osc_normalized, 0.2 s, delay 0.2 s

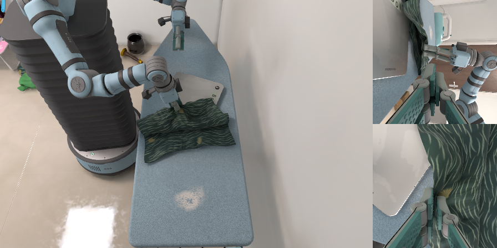R 434 -434 952, 24 15 -96, 10 -99 -13, 3. L 472 -200 1031, -14 -97 -22, -7 -21 98, 0. Camera 379 -1061 1735, 8 56 -82, 99 -14 1

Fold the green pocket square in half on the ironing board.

[-0.003, 0.147, -0.001, 0.000, 0.000, 0.000, 1.00, 0.000, 0.000, 0.000, 0.000, 0.000, 0.000, 1.00]
